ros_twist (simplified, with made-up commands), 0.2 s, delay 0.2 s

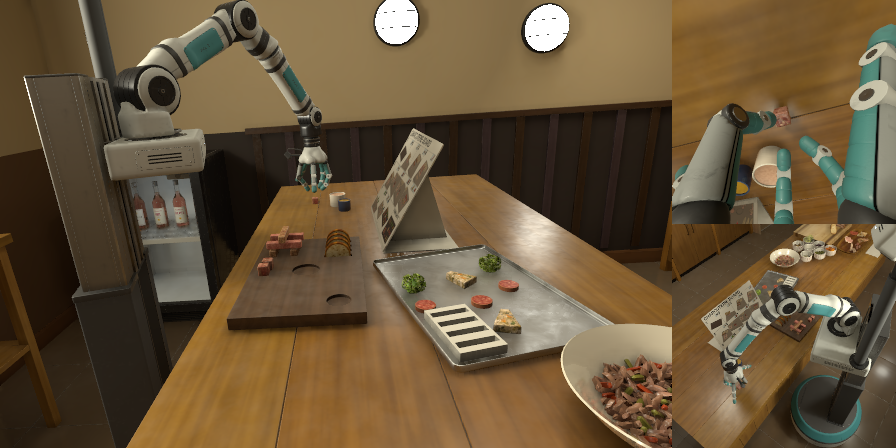R 527 376 65, 0 0 -100, 100 7 0, 39, tips 0 -28 146, 112 -36 130, 16 22 146, -16 22 147, -113 -37 129. Base. Camera 210 -1129 402, 24 92 -30, 96 -27 -7

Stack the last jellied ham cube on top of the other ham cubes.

twist: {linear: {x: -0.002, y: 0.000, z: -0.073}, angular: {x: 0.00, y: 0.00, z: 0.00}}
gripper: {position: 0.038}
thumb: {thumb_x: 0.000, thumb_y: 0.011, thumb_z: 0.000}
index: {index_x: 0.000, index_y: 0.000, index_z: 0.000}
middle: {middle_x: 0.000, middle_y: 0.000, middle_z: 0.000}
ring: {ring_x: 0.000, ring_y: 0.000, ring_z: 0.000}
little: {little_x: 0.000, little_y: 0.000, little_z: 0.000}
cmd_vel: {linear: {x: 0.000, y: 0.000}, angular: {z: 0.00}}
